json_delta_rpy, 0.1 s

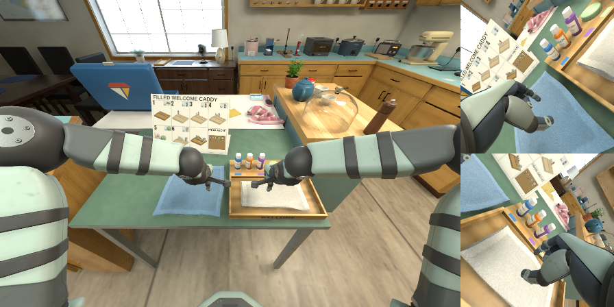R 490 -141 903, 0 -2 -100, 100 1 0, 23, tips 13 15 104, 13 63 105, 6 37 62, -8 33 55. L 495 78 898, -1 1 -100, -100 1 1, 23, tips 13 -15 104, 13 -63 105, 5 -37 62, -8 -34 56. Base. Head 0 42. Camera 137 -1 1375, 74 0 -67, 0 -100 0

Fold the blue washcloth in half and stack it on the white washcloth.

{"right": {"position": {"x": 5.7, "y": 21.7, "z": -0.8}}, "left": {"position": {"x": 6.4, "y": 22.0, "z": -0.2}}}
